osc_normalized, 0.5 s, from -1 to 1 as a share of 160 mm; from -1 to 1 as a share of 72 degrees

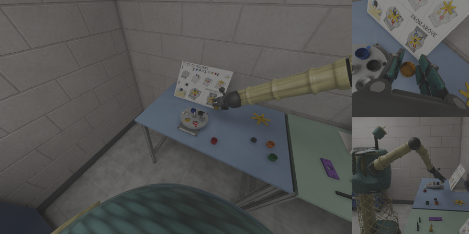R 833 -23 944, 68 27 -68, 38 -93 1, 38. Camera 126 27 1465, 66 24 -71, 34 -94 0

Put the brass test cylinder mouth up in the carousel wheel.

[-0.461, 0.635, 0.058, -0.016, 0.027, 0.243, 0.54]
